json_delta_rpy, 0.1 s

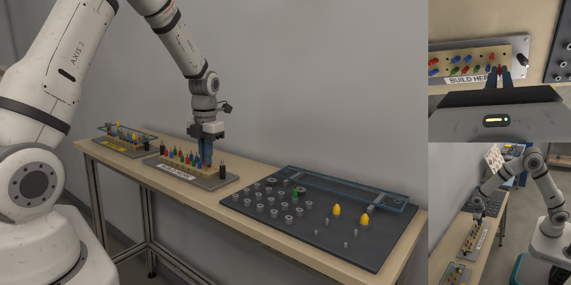R 535 173 61, 0 0 -100, 15 -99 0, 11. Base. Camera 48 -515 373, 58 76 -29, 80 -61 -1

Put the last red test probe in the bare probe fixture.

{"arm": {"position": {"x": -0.2, "y": 0.3, "z": -4.6}, "grip": 0.00}}
